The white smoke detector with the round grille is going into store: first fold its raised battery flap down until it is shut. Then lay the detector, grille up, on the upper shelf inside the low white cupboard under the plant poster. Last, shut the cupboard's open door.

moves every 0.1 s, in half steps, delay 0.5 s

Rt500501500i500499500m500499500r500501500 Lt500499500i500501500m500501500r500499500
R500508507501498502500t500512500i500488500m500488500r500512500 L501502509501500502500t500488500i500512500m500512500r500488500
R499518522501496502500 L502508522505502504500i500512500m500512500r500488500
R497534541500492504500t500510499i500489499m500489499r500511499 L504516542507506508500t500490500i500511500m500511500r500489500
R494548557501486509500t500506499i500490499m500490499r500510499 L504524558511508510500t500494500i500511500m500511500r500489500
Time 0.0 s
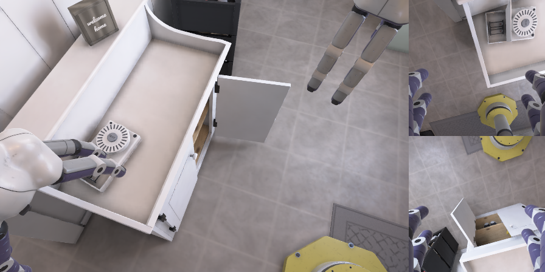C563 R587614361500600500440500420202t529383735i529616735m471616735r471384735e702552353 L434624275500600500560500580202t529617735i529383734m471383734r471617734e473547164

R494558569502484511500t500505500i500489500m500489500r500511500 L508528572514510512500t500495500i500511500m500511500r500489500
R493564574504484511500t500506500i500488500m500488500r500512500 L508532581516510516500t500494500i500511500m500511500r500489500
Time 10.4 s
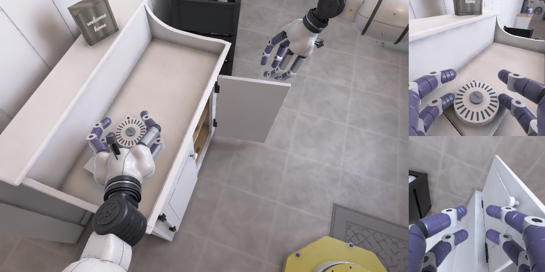C563 R574717444460591496509500400039t529468734i529532734m471532734r471467734e703630377 L443674347482539590598500520088t529557734i529443734m471438735r471561735e447610158

Lt500509500i500491500m500512498r500491498
Lt500521500i500479500m500498500r500505500
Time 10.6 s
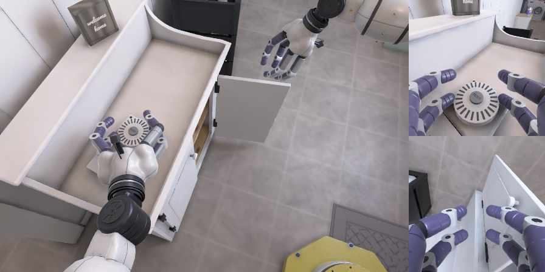C563 R574717444460591496509500400039t529468734i529532734m471532734r471467734e703630378 L444674348482539590598500520088t529557734i529443734m471438735r471561735e447610159

Lt500531500i500469500m500481500r500521500
Lt500525500i500474500m500474500r500527500
Lm500475500r500524500
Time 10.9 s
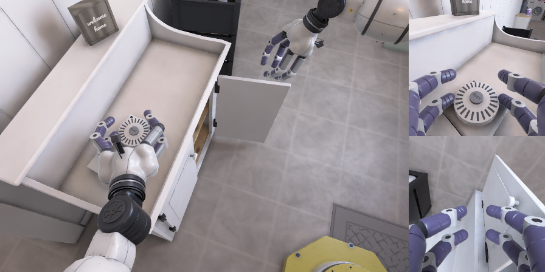C563 R574717444460591496509500400039t529468734i529532734m471532734r471467734e703630378 L444674348482539590598500520088t529557734i529443734m471438735r471561735e447610159

Lt500504500r500512499
hold
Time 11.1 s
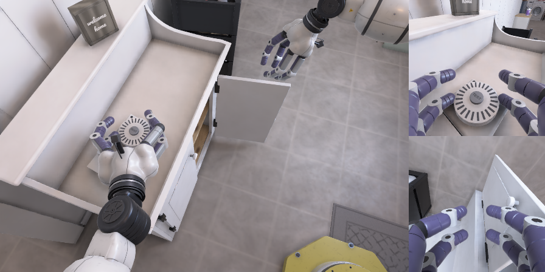C563 R574717444460591496509500400039t529468734i529532734m471532734r471467734e703630378 L444674348482539590598500519097t529562735i529439734m471438735r471562735e447610159

hold
hold
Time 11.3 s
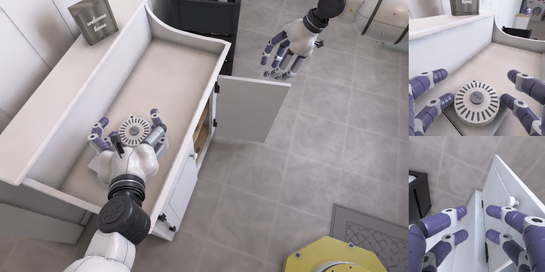C563 R574717444460591496509500400039t529468734i529532734m471532734r471467734e703630378 L444674348482539590598500519146t529587735i529415735m471423735r471579735e447610159

hold
L499502498500502500500
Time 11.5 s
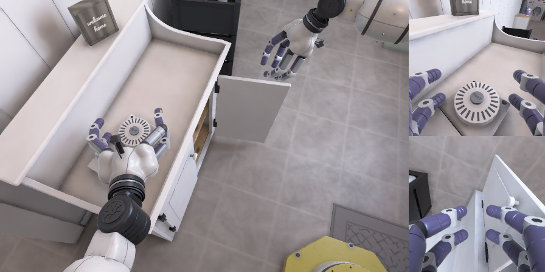C563 R574717444460591496509500400039t529468734i529532734m471532734r471467734e703630378 L444674348482539590598500519155t529591735i529410735m471411735r471590735e447610159

L497502495500514500500
L495502491500524500500e506478490
L493498492500526500500e507456500
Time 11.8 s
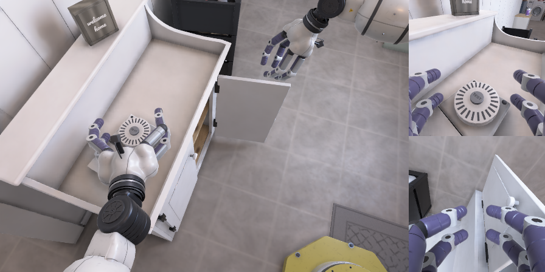C563 R574717444460591496509500400039t529468734i529532734m471532734r471467734e703630378 L444674348482539590598500519155t529591735i529410735m471410735r471591734e447610159

L495498496500522500500e509432515
L494496497499520498500
L490496494498522501500e523384554
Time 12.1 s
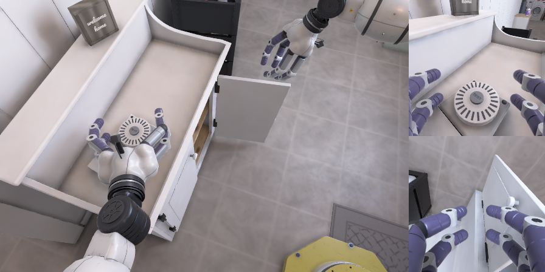C563 R574717444460591496509500400039t529468734i529532734m471532734r471467734e703630378 L444674348483539590598500519155t529591735i529410735m471410735r471591734e447610158

L484496493498524501500e528378572
L484496493498526501500e529396580
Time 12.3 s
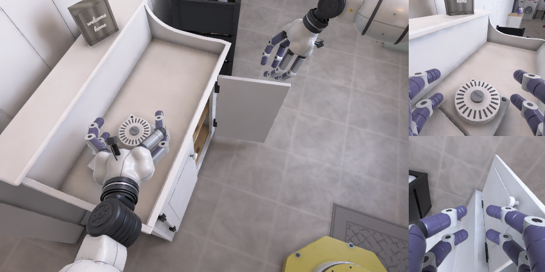C563 R574717444459591496509500400039t529468734i529532734m471532734r471467734e703630378 L444675347491539592600500510156t529591735i529409734m471410735r471591734e448608157

R500498500 L486498492498530501500
L486500492498534501500
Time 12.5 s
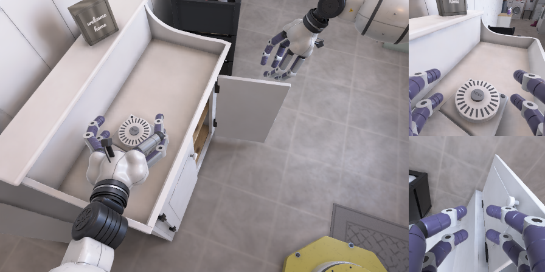C563 R574717444459591496509500400039t529468734i529532734m471532734r471467734e704630378 L444675346499539592600500501156t529591735i529409734m471410735r471591734e449602158

L490502494497534502500
L492504495497532502500
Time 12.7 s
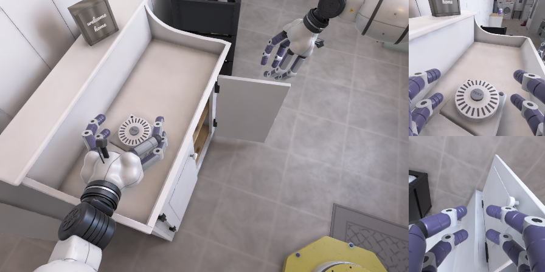C563 R574717444459591496509500400039t529468734i529532734m471532734r471467734e704630378 L444674345507538592600500492156t529591735i529409734m471410735r471591734e451591162

L495512496498526501500
L496524498499518498500
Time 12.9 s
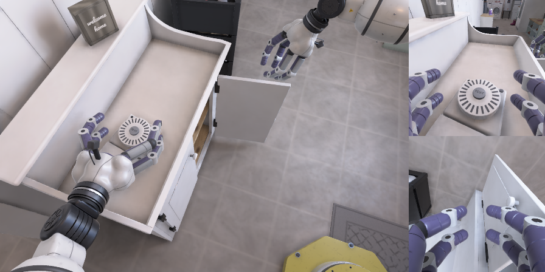C563 R574717444459591496509500400039t529468734i529532734m471532734r471467734e703630378 L442673344519538591598500479156t529591735i529409734m471410735r471591734e455577174

L497532499
L499534503500502500500
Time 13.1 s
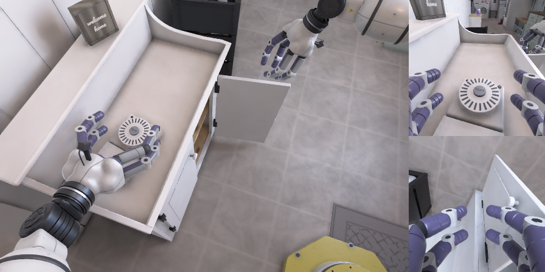C563 R574717444460591496509500400039t529468734i529532734m471532734r471467734e703630378 L441673343528538588595500469156t529591735i529409734m471410735r471591734e455575179

L500530500
L500522500
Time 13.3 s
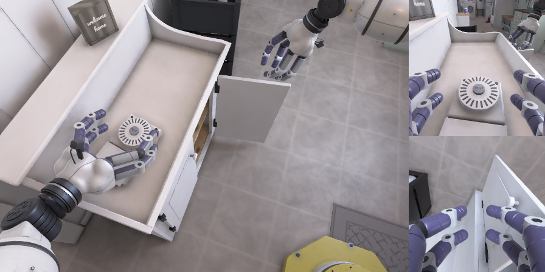C563 R574717444460591496509500400039t529468734i529532734m471532734r471467734e703630378 L441673342539539584591501458156t529591735i529409734m471410735r471591734e456574186

R500500500
hold
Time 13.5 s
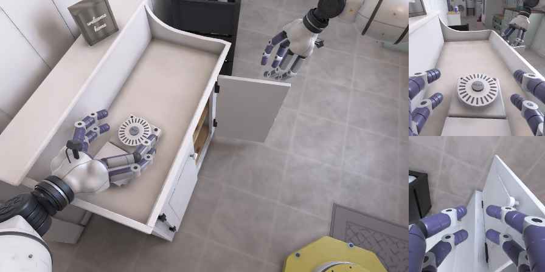C563 R574717444460591496509500400039t529468734i529532734m471532734r471467734e703630378 L441676341545539580587500451156t529591735i529409734m471410735r471591734e456576191

L500500500
hold
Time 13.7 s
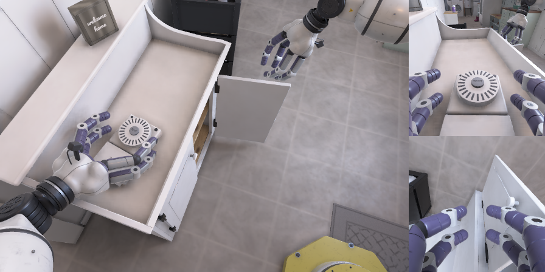C563 R574717444460591496509500400039t529468734i529532734m471532734r471467734e703630378 L441680341546539579586500450156t529591735i529409734m471410735r471591734e454580194

Lt500489500i500509500m500507500r500491500
Lt500486500i500512500m500511500r500487500
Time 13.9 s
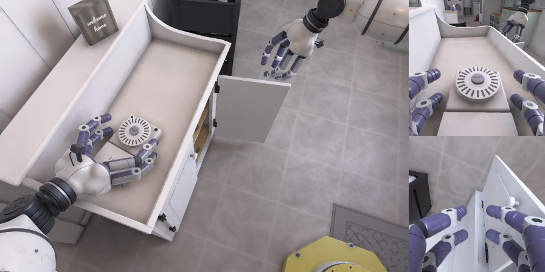C563 R574717444460591496509500400039t529468734i529532734m471532734r471467734e703630378 L440682341546539580587500450156t529591735i529409734m471410735r471591734e454580194

Li500512500m500511499r500487500
Li500512500m500511499r500487500
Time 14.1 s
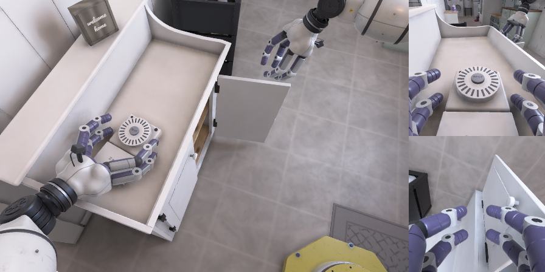C563 R574717444460591496509500400039t529468734i529532734m471532734r471467734e703630378 L441682341546539580587500450156t529591735i529409734m471410735r471591734e454580194

Lt500498500i500512500m500512500r500488500
Lt500497500i500505500m500506500r500501500
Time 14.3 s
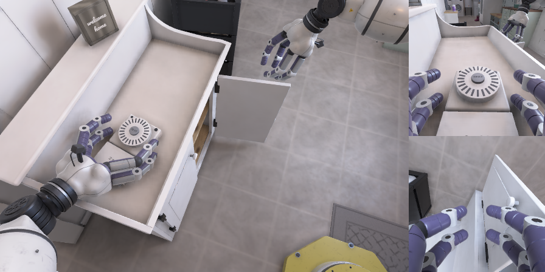C563 R574717444460591496509500400039t529468734i529532734m471532734r471467734e703630378 L440682341546539580587500450152t529589735i529411734m471411735r471589734e454580194

Lt500494499i500505500m500500501
Lt500492500
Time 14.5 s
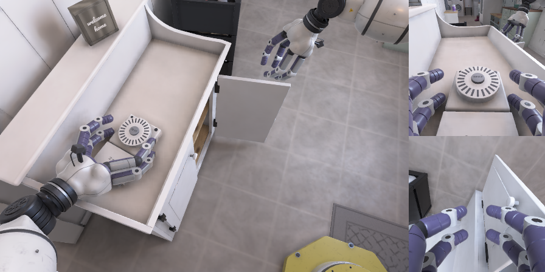C563 R574717444460591496509500400039t529468734i529532734m471532734r471467734e703630378 L440682341546539580587500450132t529578735i529420734m471419735r471580734e454580194

Lt500500501i500508500m500508500r500489500
Lt500489500i500524498m500527498r500471499
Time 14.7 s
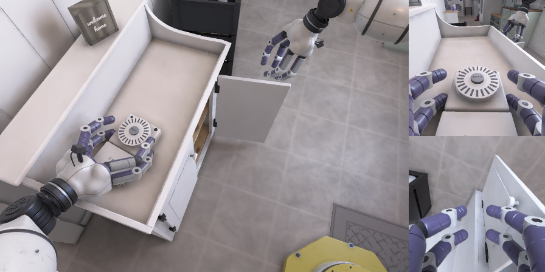C563 R574717444460591496509500400039t529468734i529532734m471532734r471467734e703630378 L441682341546539580587500450127t529577735i529425734m471423734r471576734e454580194

Lt500478497i500539493m500543494r500455494
Lt500473496i500540491m500549492r500450492
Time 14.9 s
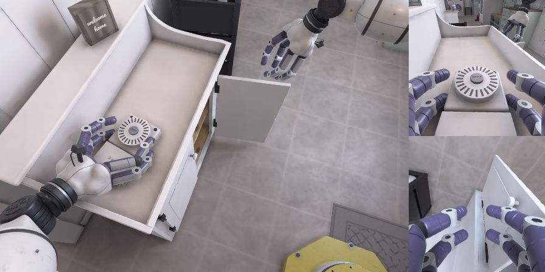C563 R574717444460591496509500400039t529468734i529532734m471532734r471467734e703630378 L440682341546539580587500450120t529575735i529429734m471424734r471577734e454580194

L500496500t500507500i500480502m500508500r500492500
L500484500m500509500r500492500
